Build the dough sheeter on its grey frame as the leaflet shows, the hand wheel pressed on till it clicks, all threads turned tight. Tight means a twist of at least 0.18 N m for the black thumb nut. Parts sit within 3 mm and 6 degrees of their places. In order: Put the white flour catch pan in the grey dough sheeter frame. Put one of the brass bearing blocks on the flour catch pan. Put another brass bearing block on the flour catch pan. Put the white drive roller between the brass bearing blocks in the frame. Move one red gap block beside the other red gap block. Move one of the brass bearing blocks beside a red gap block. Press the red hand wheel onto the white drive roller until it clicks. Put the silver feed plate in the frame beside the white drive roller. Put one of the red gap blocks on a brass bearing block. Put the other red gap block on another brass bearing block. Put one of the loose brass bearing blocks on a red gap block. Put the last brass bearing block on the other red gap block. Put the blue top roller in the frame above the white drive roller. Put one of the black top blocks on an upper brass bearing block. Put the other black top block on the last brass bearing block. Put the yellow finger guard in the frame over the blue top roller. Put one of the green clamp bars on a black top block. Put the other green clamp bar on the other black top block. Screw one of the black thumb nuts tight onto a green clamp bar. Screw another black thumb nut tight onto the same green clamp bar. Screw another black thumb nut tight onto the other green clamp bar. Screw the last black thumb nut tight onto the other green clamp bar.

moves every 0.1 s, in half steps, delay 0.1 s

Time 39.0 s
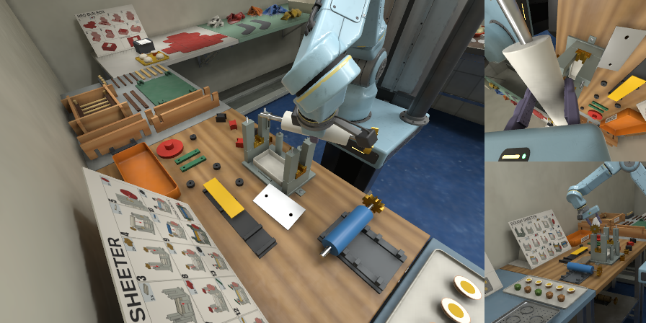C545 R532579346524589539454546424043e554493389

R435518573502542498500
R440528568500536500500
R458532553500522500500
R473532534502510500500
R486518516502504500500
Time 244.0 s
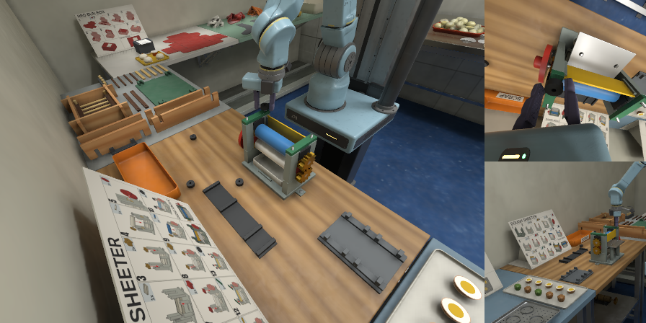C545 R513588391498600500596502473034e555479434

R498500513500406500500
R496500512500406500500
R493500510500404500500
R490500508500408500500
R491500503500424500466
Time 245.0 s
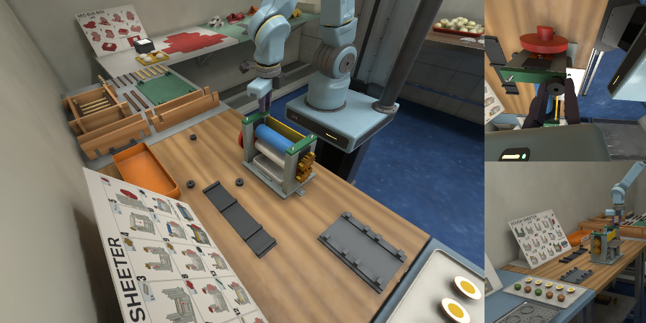C545 R511588395499600498555502584025e552479438

R500500500500512500500
R502500497500544500500
R505500493500574500500
R504500491500590500500
R504500491500592500500
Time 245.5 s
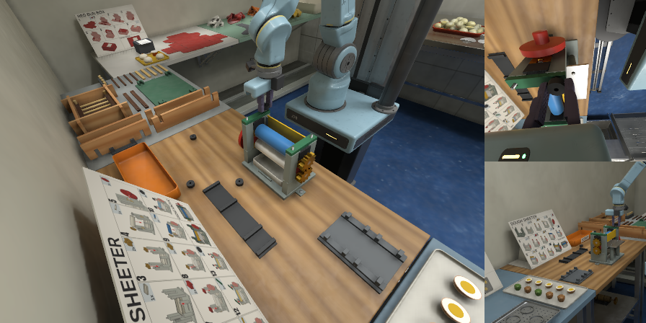C545 R512588394499600499583502555024e553479437

R501500491500596500500
R500500490500600500500
R500500490500600500500
R497500491500600500500
R496500492502602501500
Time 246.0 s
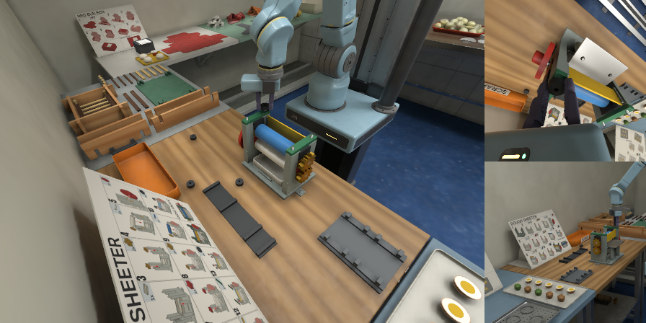C545 R512588392499600500594501466024e554479433

R493500493502602501500
R493500493500606500500
R492500494500606500500
R492500497502606501500
R491500499501608498500
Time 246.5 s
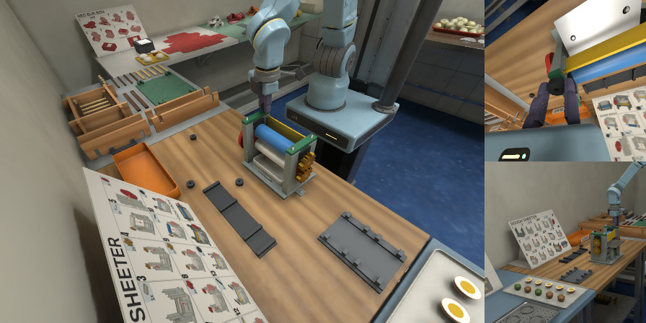C545 R510588390499600500532501405024e555480430

R492500502501610498500
R493500503501612498500
R492500504501614498500
R495500507501616498500
R497500508501616498500
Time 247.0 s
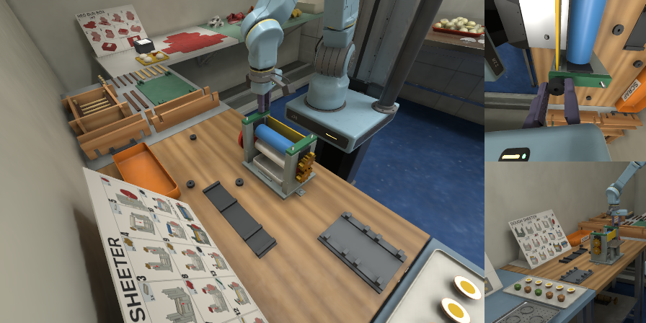C545 R507588391500600500433500425024e556481426

R499500509501616498500
R502500508501618498500
R503500507501612498500
R505500506499612497500
R507500505499610497500e520502485
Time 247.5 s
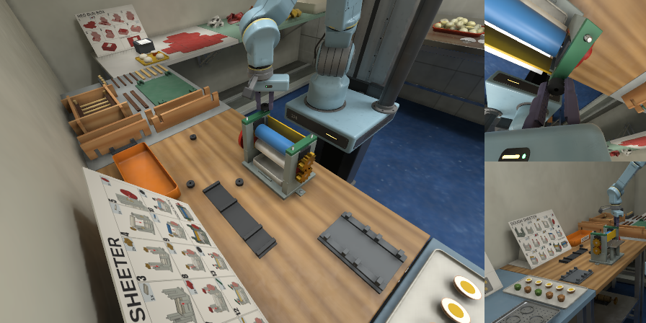C545 R506588394501600500403500526024e559481423

R508500503499610497500e521502483
R509500501498604499500e519500486
R507500500500592500500e524502480
R506500499500562500500e523506477
R502500497500528500500
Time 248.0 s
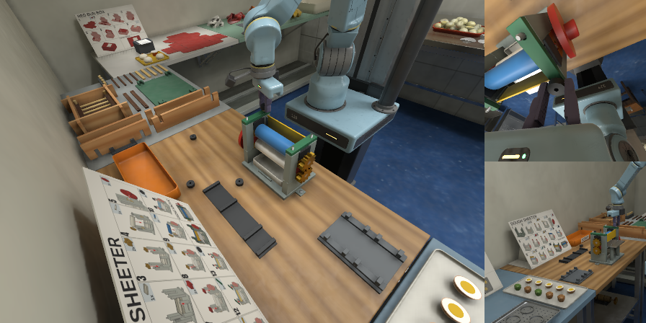C545 R508588396501600499468501595024e564481419

hold
hold
R499500497499498502510
hold
Re503502492
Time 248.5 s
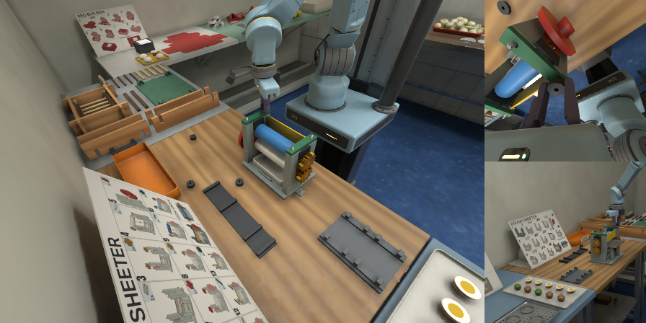C545 R509588396500600499480501598025e566482417

hold
R498500496498490499500
R494500498498460499500e493502500
R489500498500430500500
R488500496500406500500
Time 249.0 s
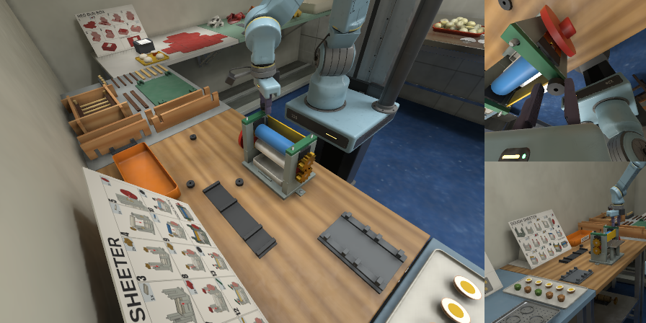C545 R508588396501600498468502595034e566482417

R487500494497396501500
R491500489497386501500
R495500487499386502500
R496500485500382500500
R499500484500384500500
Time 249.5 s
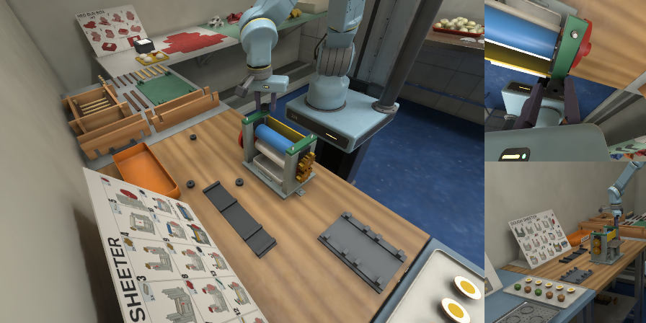C545 R506588394501600499403501524034e560482420

R503500485500384500500
R506500487500382500500
R510500490500384500500
R511500491498384499500
R515500493498384499500
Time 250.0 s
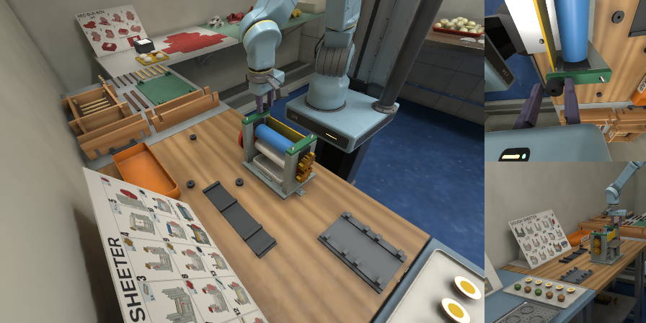C545 R507588390500600501435501424034e557481423

R515500496500386500500
R514500500500386500500
R515500503500388500500
R513500506500392500500
R512500508500392500500
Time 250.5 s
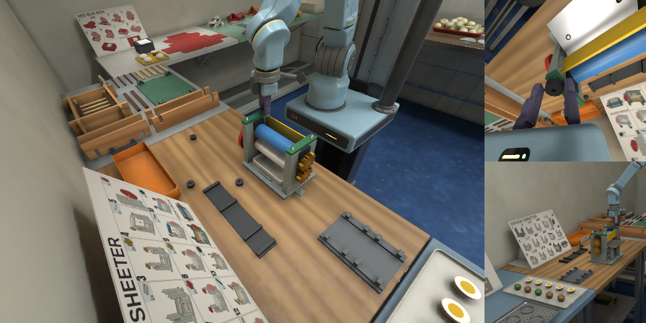C545 R510588389499600501537501407034e556480428

R509500511498394499500
R508500513498396499500
R505498513499398502500
R501500513500400500500
R499500512500402500500
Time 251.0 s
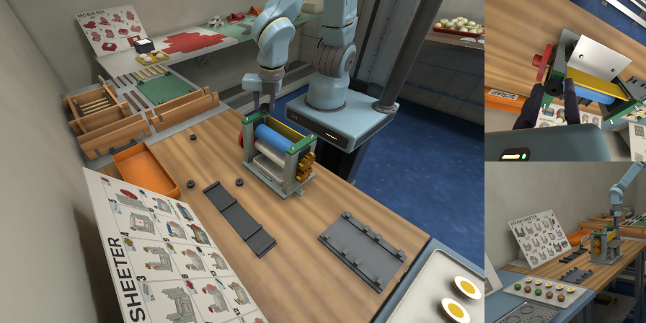C545 R513588392498600500600502492034e555479434

R496500509500410500500
R493500507500416500466
R492500504498448499500
R497500501498482499500
hold
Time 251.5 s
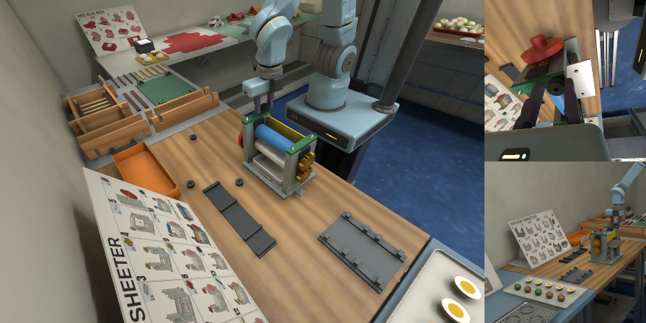C545 R512588394499600499583502555034e554479436

R500500500
hold
hold
hold
R500500500500504500500
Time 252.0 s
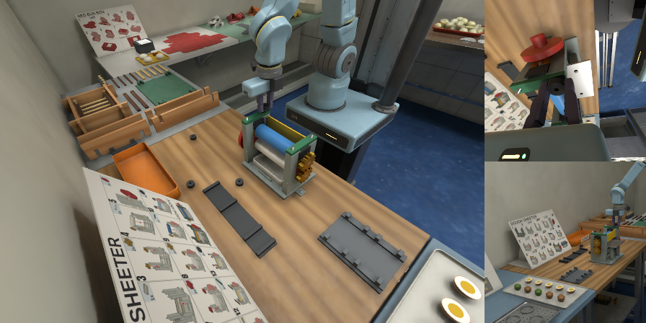C545 R512588394499600498583502556024e554479436

R502500497500534500500
R502500494500568500500
R501500491502588501500
R501500491502594501500
R500500490500596500500
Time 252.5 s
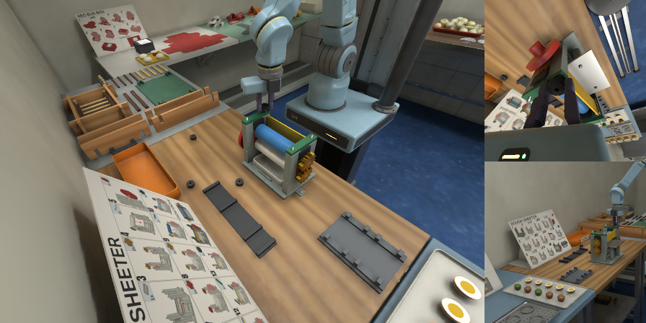C545 R512588393499600499599502515023e554479435

R498500489500598500500
R497500491500600500500
R494500491500602500500
R493500493500606500500
R492500494500608500500
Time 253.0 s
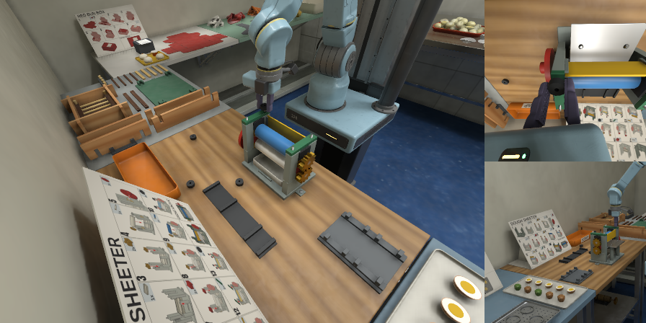C545 R511588391499600500570501428023e555480431

R491500496501610498500
R491500499501612498500
R491500499502612501500
R492500502503614499500
R492500504501614498500
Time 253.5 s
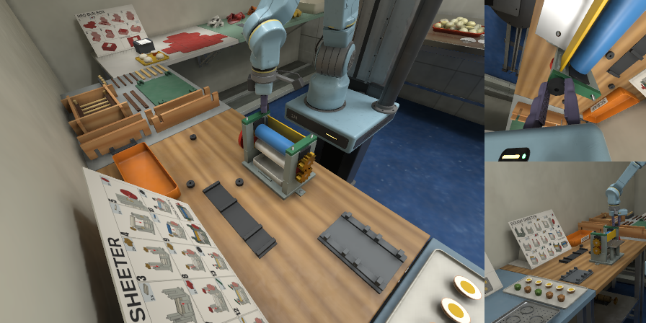C545 R508588390500600501473501404023e556481426

R494500505501618498500
R495500507501616498500e514504480
R497500508501614498500
R500500507501616498500
R502500508501618498500
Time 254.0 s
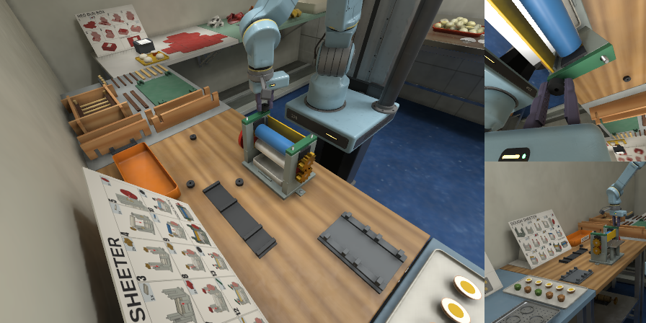C545 R506588393500600500402500481023e559481422

R504500508502616497500
R507500507502618497500
R508500506499616497500
R508500503499608497500
R509500501499590497500e532512461
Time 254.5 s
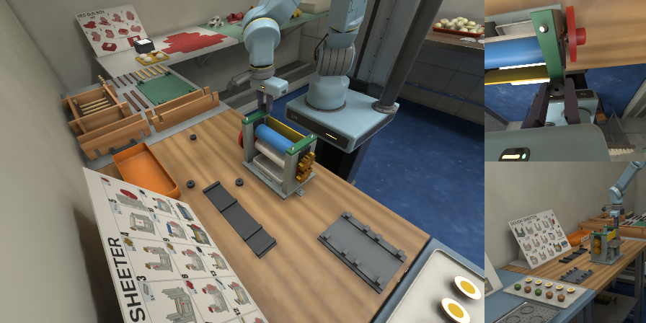C545 R507588395500600499440501580023e564482418

R506500499498558499500e530512460
hold
hold
hold
R499500497498500499511
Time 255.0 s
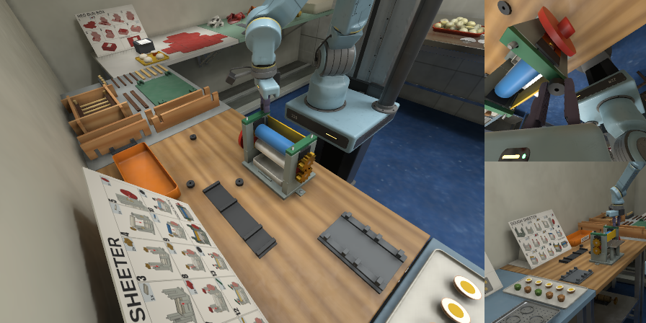C545 R509588396500600499480501598023e569484412

hold
Re505504493
hold
R498500499500486500500
R494500498500456500500e490498508
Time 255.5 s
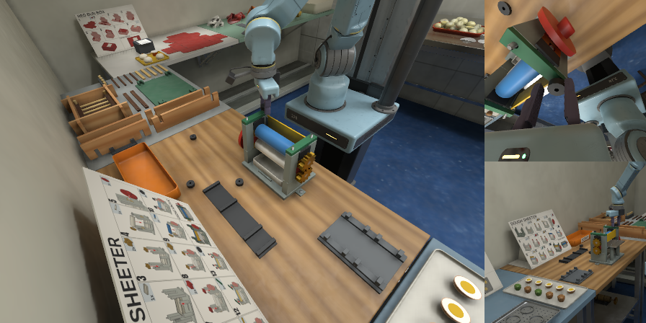C545 R509588396500600499481502598034e570484411

R489500498497426501500
R488500496497404501500
R487500494500394500500
R491500489500390500500
R495500487497390501500
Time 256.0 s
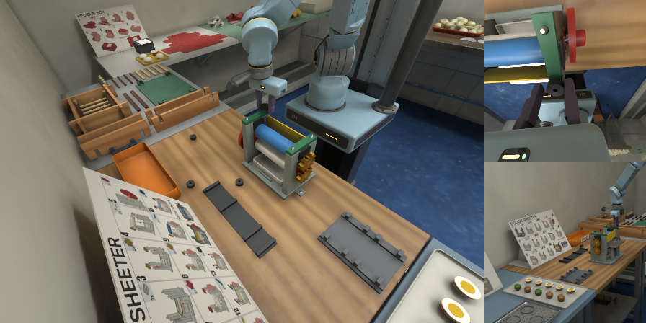C545 R506588395501600499422501562034e564483415

R496500488497394501500
R499500487500394500500
R502500487500392500500
R506500487500392500500
R508500488500394500500
